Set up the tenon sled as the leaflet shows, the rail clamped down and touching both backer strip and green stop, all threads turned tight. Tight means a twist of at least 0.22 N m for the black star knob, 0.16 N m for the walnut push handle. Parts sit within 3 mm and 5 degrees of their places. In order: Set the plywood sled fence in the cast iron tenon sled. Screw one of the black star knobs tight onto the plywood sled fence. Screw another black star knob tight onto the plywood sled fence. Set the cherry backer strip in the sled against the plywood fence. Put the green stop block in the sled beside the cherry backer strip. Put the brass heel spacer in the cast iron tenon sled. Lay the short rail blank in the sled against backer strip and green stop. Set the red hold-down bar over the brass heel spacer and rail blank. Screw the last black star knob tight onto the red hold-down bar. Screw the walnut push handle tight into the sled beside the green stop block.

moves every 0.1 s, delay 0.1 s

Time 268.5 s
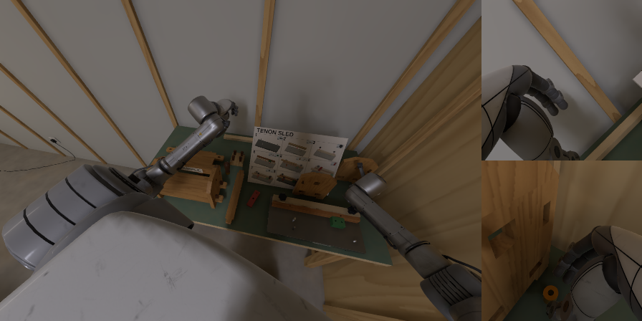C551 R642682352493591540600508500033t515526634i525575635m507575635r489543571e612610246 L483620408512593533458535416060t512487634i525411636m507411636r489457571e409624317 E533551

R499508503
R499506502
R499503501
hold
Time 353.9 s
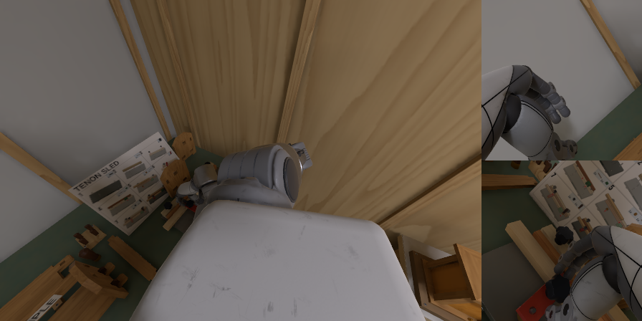C546 R435672346501600501400501492043t514521634i526581635m507581636r489544571e543597364 L333597225470591528566541437032t515473634i525425635m507426635r489425631e406593123 E419546

R500498500498457501500
R500498501498463500500
R500497502499466500500e432434530
R501497504500471500500e444452517
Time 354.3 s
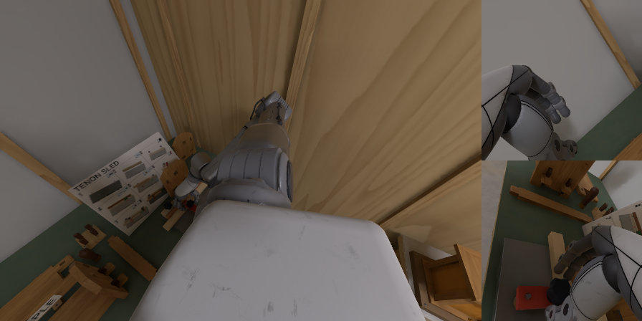C546 R435672346500600501418501443043t514521634i526581635m507581636r489544571e525572380 L333597225470591528566541437032t515473634i525425635m507426635r489425631e406593123 E419546

R502497503500475500500e462474508
R501496500500476499500e479499502
R501497496499473499500e492518499
R500498497499464499500e489527498
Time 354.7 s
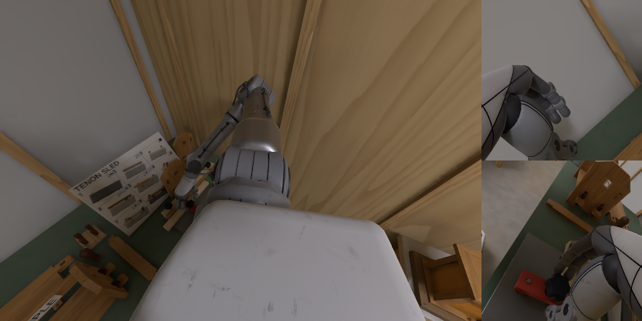C546 R435672347500600501445501417043t514521634i526581635m507581636r489544571e509561385 L333598225470591528566541437032t515473634i525425635m507426635r489425631e407593123 E419546

R499498498499453499500
R498498497499446499500
R499498497500444499500
R500498497500445499500
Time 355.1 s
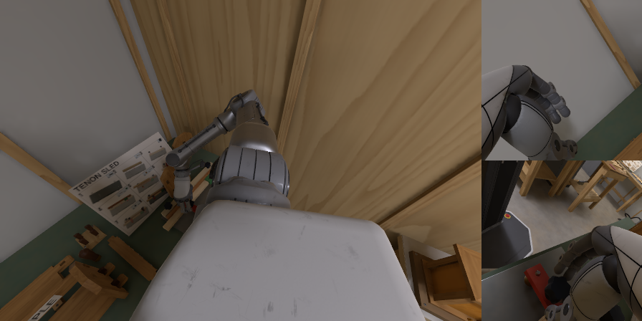C546 R435672346499600500521500402043t514521634i526581635m507581636r489544571e499575383 L333598225471591528566541437032t515473634i525425635m507426635r489425631e407593123 E419546

R500498498501447499500
R500498499501454499500
R500498498501463499500
R500498498501473499500
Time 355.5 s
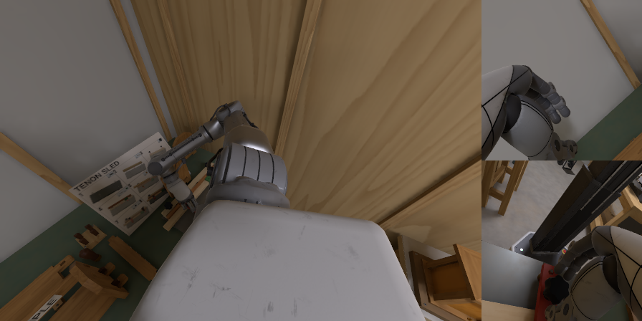C546 R435672346499600499577500436043t514521634i526581635m507581636r489544571e487581381 L333598225470591528566541437032t515473634i525425635m507426635r489425631e407593123 E419546

R501499499501481499500i500499500m500498500
R501499499501489500500t501504500i500495500m500495500
Rt501507500i500492500m500491500
Rt502510501i500490500m500490500
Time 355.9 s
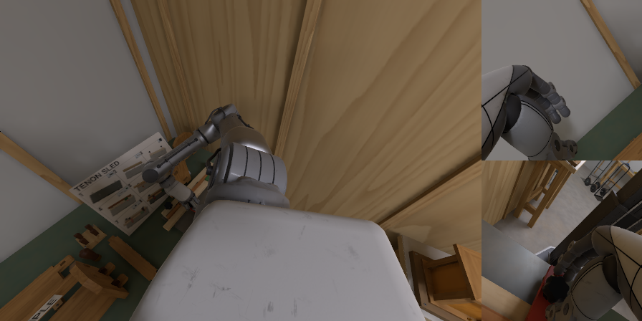C546 R435672346499600500587501451038t514523634i526578635m507577636r489544571e484583380 L333598225471591528566541437032t515473634i525425635m507426635r489425631e407593123 E419546

Rt501509501i500495500m500494500
Rt500500499i500499500m500499500
Rt501514496i499493498m499494497r500500499
Rt503529489i498485495m499486493r500500497
